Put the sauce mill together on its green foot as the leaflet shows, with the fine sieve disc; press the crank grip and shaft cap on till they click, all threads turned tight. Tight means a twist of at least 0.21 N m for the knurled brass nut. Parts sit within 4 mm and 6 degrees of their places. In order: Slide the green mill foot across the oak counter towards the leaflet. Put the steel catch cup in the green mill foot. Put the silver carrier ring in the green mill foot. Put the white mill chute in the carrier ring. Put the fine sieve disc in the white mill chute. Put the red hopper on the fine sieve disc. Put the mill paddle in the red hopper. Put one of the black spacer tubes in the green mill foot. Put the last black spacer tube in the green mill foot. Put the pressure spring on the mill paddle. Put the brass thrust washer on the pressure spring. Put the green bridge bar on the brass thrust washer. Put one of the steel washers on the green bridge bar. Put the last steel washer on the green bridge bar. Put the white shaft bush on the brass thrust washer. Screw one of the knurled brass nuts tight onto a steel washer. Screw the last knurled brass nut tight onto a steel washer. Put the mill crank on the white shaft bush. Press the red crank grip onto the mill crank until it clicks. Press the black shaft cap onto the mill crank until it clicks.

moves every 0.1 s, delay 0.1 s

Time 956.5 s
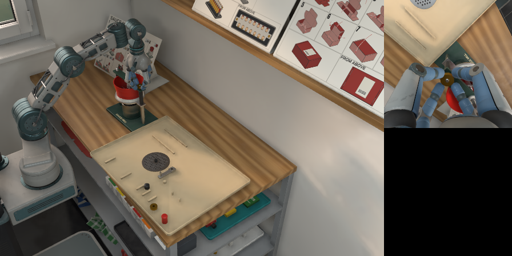C539 R444756647500600501435500576027t500477656i524500657m500523656r476500657e384707609

R501499500500502500500t500498501i496500501
R500500499500505500500i501500500m500496500r499500500e500503500
R500500499500521500500i501500500m500495500r499500500e500503500
R500500500500539500500i498500499m500499500r501500500
R501500500500549501500t500506498i489500496m500492496r511500496
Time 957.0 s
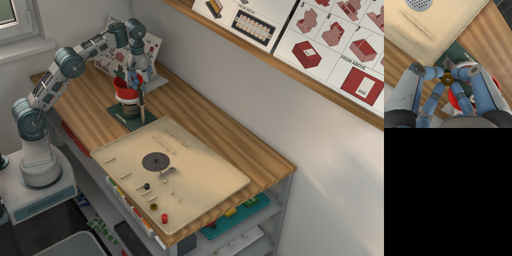C539 R444756647500600500446500584027t500475657i522500658m500521658r477500658e385708610

R501500499500550501500t500512495i480500491m500483491r520500491e502499501
R501500499500550500500t500516492i474500486m500476486r526500486
R501500498500547500500t500514493
R501499499500530500500t500512494e501500500
R500499499500512501500t500511495
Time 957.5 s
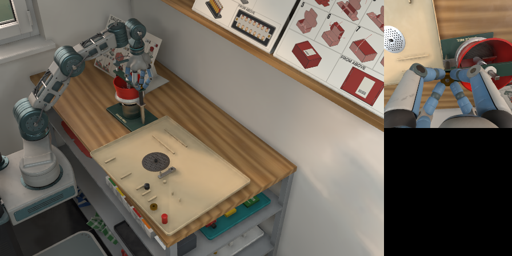C539 R444756647500600500530500595021t500479656i519500657m500519657r479500657e385706609

hold
hold
hold
R500499499500521500500
R500499499500542500500
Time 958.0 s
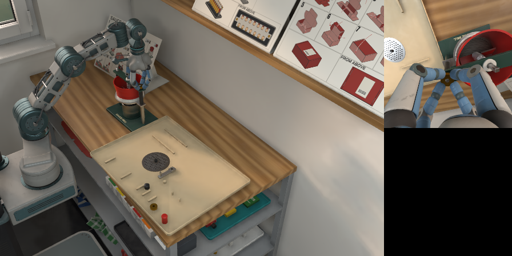C539 R444756647499600501539500592021t500479656i519500657m500519657r479500657e385707610

R500499499500551500500e500496500
R500499499500551500500
R500499498500551501500
R500499498500549501500i476501486m500479488r524501486
R500500499500532500500
